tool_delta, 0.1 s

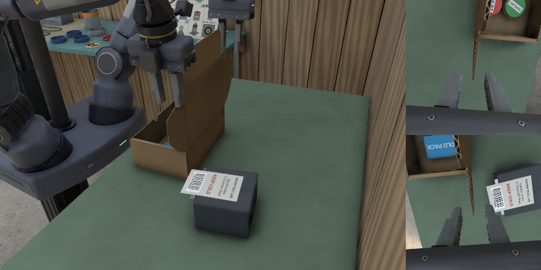R -76 281 577, 5 99 9, 90 -1 -43, 30. L 60 281 874, -4 99 -10, -91 0 42, 30. Base. Camera 525, -2 54 84, 100 4 0

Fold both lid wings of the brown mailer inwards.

R498497520500500499500 L502502520501500501500 B500500500
